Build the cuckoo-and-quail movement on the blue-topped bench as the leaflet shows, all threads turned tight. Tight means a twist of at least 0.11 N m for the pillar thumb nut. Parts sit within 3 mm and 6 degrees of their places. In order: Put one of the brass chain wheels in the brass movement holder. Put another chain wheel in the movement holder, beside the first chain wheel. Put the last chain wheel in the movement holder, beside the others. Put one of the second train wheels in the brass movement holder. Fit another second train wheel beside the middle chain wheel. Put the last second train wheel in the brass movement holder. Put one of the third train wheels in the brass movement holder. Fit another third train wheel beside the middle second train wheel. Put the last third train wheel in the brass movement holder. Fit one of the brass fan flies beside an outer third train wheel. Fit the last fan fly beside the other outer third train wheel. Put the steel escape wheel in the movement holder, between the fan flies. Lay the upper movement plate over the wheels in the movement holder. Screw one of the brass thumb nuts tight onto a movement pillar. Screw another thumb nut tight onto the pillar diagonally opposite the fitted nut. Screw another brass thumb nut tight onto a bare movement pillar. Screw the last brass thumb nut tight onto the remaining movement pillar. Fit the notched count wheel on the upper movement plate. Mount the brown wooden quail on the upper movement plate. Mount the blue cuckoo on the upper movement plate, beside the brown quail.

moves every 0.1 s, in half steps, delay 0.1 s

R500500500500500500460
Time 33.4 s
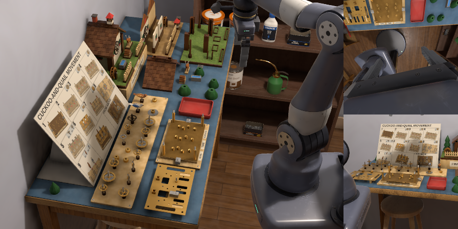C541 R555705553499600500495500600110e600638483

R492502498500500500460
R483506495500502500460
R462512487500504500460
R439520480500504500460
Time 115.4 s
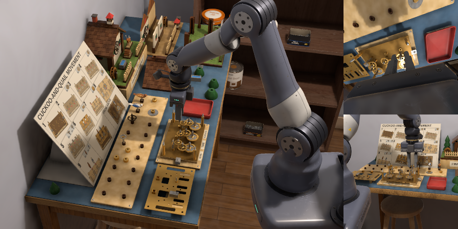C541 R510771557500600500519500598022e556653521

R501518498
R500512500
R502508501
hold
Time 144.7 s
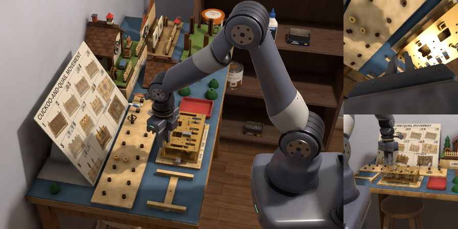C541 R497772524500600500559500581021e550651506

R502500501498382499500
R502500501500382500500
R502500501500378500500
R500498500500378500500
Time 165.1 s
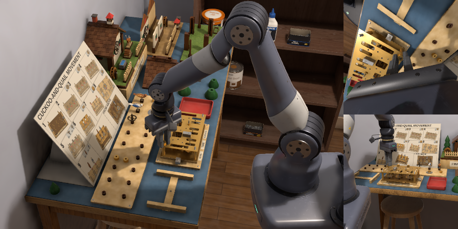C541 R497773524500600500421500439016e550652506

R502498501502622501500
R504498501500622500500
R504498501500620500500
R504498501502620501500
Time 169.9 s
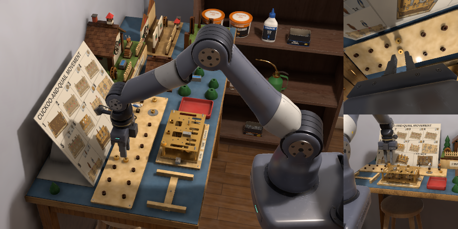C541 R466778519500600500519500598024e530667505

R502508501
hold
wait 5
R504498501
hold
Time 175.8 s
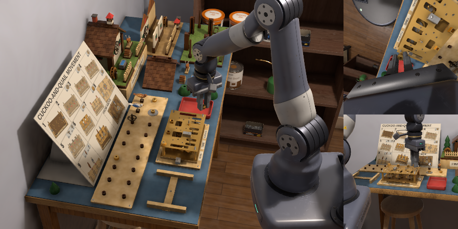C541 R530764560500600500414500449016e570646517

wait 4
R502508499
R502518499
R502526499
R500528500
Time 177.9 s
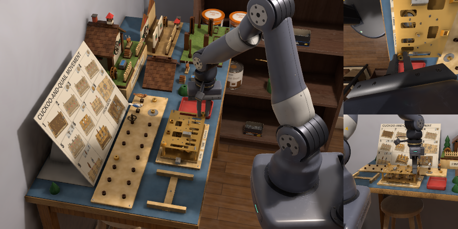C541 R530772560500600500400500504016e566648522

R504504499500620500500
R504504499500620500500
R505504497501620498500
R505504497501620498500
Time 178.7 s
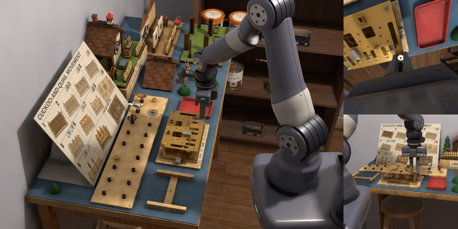C541 R530772560499600500516500599016e567648521

R504504495500622500500
R504504495498622499500
R502504494498622499500
R502504494500622500500
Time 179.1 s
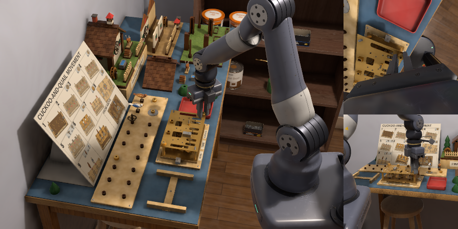C541 R530772560499600501592500539016e567648521

R501504496500622500500
R501504496498620499500
R499504496500622500500
R499504496500620500500
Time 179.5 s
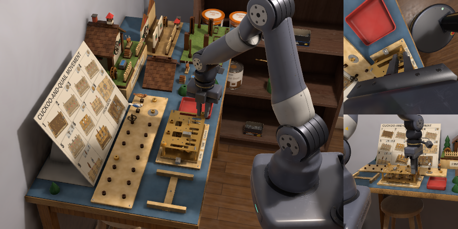C541 R530772560500600500588500452016e566648521

R499504496500622500500
R499504498500622500500
R501504498499620502500
R501504498500622500500
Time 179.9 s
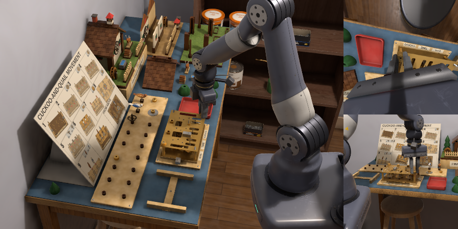C541 R530772560500600500518500402016e566648522

R501504498500612500500
R501504498500572500500
hold
R501504498500506500500
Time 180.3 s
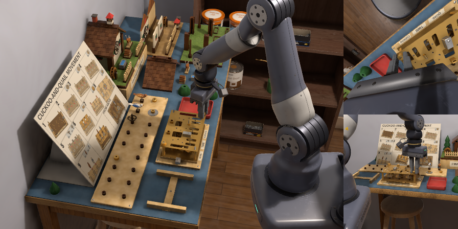C541 R530772560500600500449500414016e566648522

hold
hold
R501504498500450500510
R501504498500400500505
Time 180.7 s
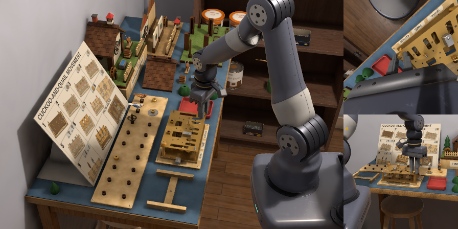C541 R530772560500600500444500417016e566648522

R500502500500382500500
R500498500500380500500
R500498500500380500500
R500500500498380499500
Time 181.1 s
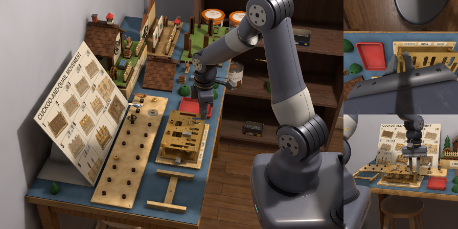C541 R530773560500600500511500401021e566649522

R500500500498380499500
R500498500499380502500
R502498499499378502500
R502500499500380500500
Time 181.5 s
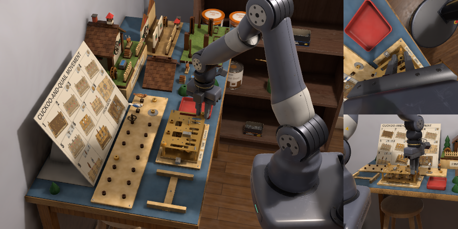C541 R530773560500600500590500456021e566649522

R500500500498380499500
R500498500498380499500
R500498500500380500500
R501500498500382500500
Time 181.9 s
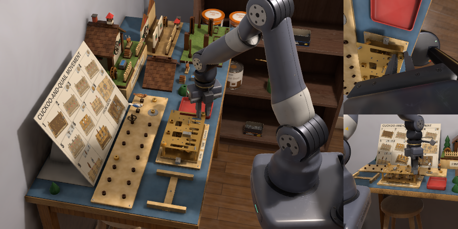C541 R530772560500600500590500544021e566649522

R501500498500380500500
R502500501500380500500
R502498501500380500500
R500498500498380499500
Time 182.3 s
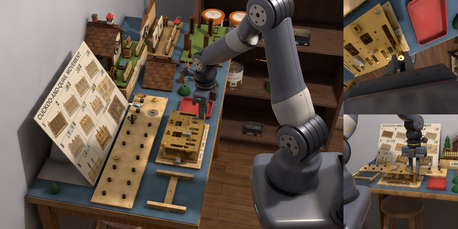C541 R530773560500600500523500597021e566648522

R501498498498382499500
R501500498500378500500
R502500499500380500500
R500500500500380500500
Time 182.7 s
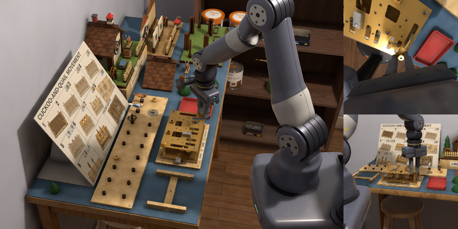C541 R530772560500600500438500578021e566648522

R500498500500378500500
R500498500498380499500
R502498501498378499500
R502500501499386502500
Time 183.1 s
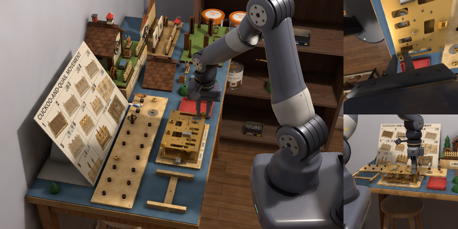C541 R530772560500600500401500512021e566648522

R501500498499430502500
R501500498500476500500
hold
R500500500500500500500
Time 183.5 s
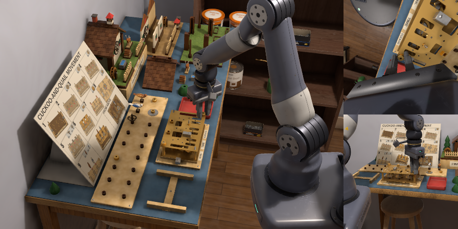C541 R530772560500600500414500449021e566648522

hold
hold
R502498499500550500490
R502498499500600500500
R500500500502616501500
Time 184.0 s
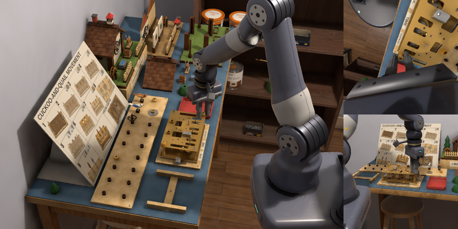C541 R530772560500600500407500462019e566648522

R502500501501620498500
R502500501501620498500
R502500501500622500493
R504500501502620501500
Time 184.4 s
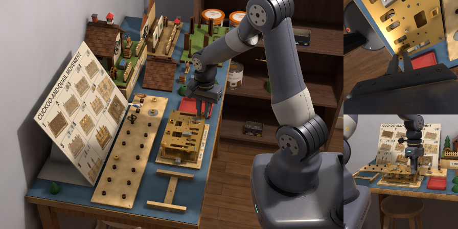C541 R530772560500600500412500548016e566648522

R504500499501618498500
R504500499501622498500
R504500499501620498500
R505500497501622498500
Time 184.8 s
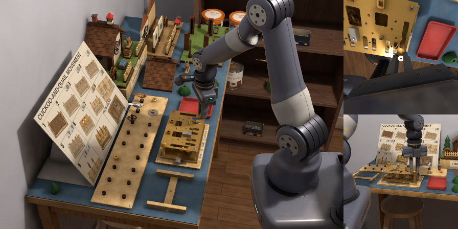C541 R530772560499600500482500598016e566648522

R505500497501618498500
R505500497500618500500
R506500495500618500500
R506500495500618500500
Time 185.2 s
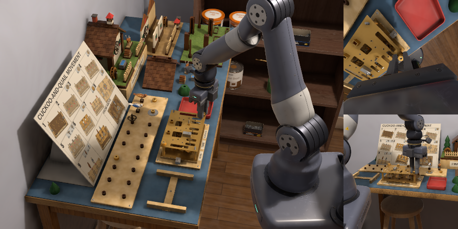C541 R530772560500600500558500581016e566648522

R504500495498622499500
R504500495498620499500
R504500495500620500500
R502500494500620500500
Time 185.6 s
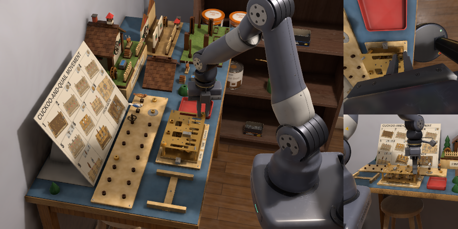C541 R530772561499600500600501495016e566648522

R502500494500620500500
R502500494500620500500
R499500496500620500500
R499500496500620500500
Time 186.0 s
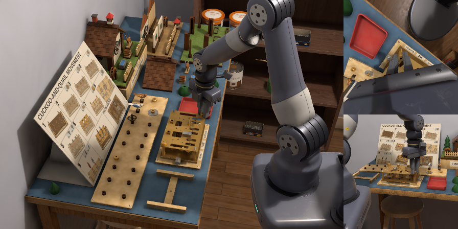C541 R530772560500600501558501419016e566648522

R499500496500620500500
R499500498500620500500
R499500498500610500500
R499500498502570501500
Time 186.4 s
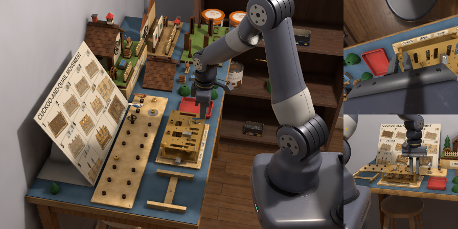C541 R530772560500600500473500404016e566648522

R499500498502526501500
R498500499500504500500
hold
hold
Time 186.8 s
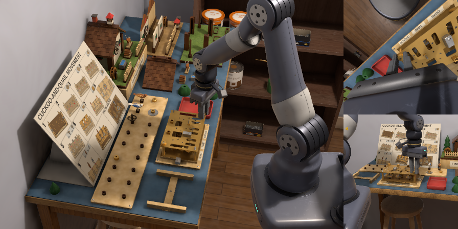C541 R530772560500600500444500417016e566648522

R500500500500450500510
R500500500500400500505
R499500498500378500500
R501498498498380501500
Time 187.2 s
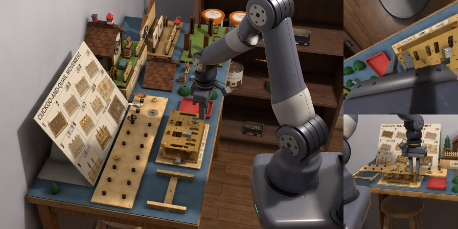C541 R530773560500600500477500403021e566648522

R500498500498380499500
R500500500500380500500
R500500500500380500500
R502500501498378499500
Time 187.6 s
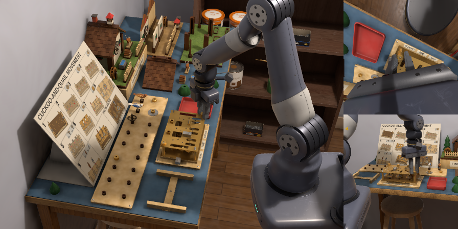C541 R530772560500600500561500421021e566648522

R500498500498378499500
R500500500498378501500
R501500498499380502500
R502500499500380500500
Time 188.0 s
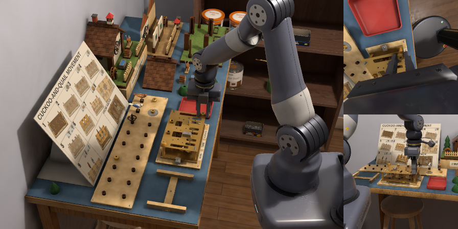C541 R530772560500600500599500488021e566648522

R500498500500382500500
R500498500498378499500
R500500500498380499500
R500500500500380500500
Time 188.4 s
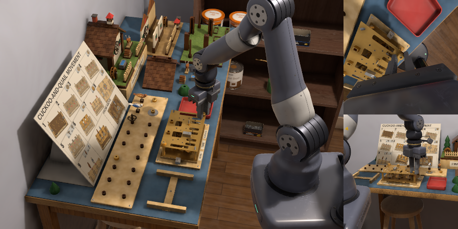C541 R530772560500600500563500578021e566648522

R501500498500382500500
R502498499500382500500
R502498501500382500500
R500500500500382500500
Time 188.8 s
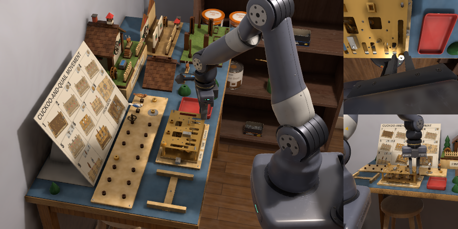C541 R530772560500600500489500599021e566648522

R500500500498380499500
R500500500498382499500
R500500500500380500500
R501500498499380502500
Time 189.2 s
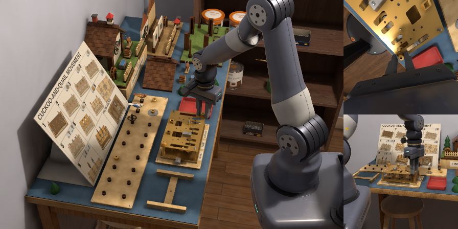C541 R530772560500600500410500544021e566649522

R502498499500378500500
R502498501500388500500
R500500500500428500500
R500500500500474500500
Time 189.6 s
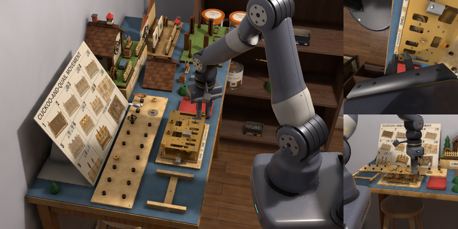C541 R530772560500600500405500468021e566648522

hold
hold
R500500500500550500490
R500500500500600500500
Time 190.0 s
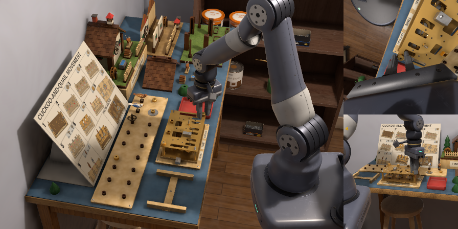C541 R530772560500600500414500449021e566648522

R500500500500620500500
R502500501500620500500
R502500501502618501493
R502500499502618501500
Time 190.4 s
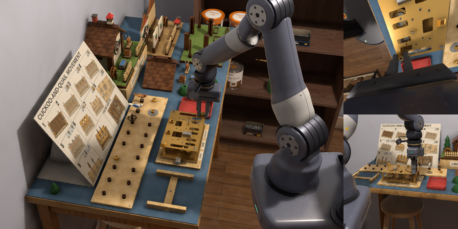C541 R530773560500600500404500528016e566649522

R502500499500622500500
R502498499500620500500
R504498499501620498500
R504500499501618498500
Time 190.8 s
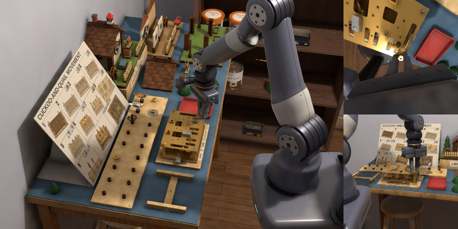C541 R530773560499600500462500592016e566648522

R505498497500620500500
R505498497500620500500
R505498497500618500500
R503500497501620498500
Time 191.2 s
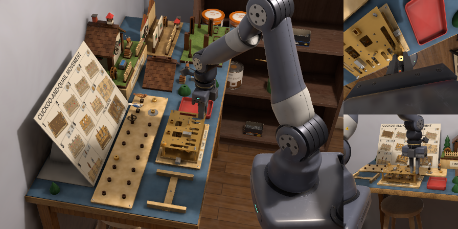C541 R530773560499600500548500588016e566648522

R504498495501622498500
R504498495500620500500
R504498495500618500500
R504500495500622500500
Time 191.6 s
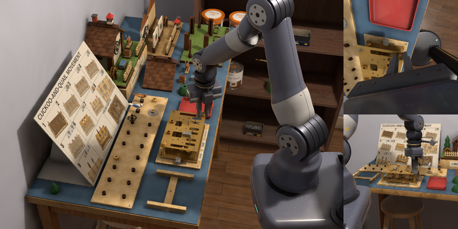C541 R530773560500600501598500518016e566648522

R502500494500620500500
R501500496500618500500
R501500496500618500500
R501500496499620502500
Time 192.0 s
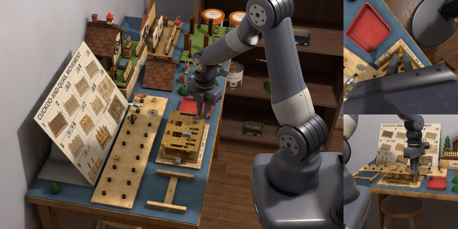C541 R530773560500600501575500434016e566649522

R501500496500620500500
R499500496500618500500
R499500498500622500500
R499498498502612501500
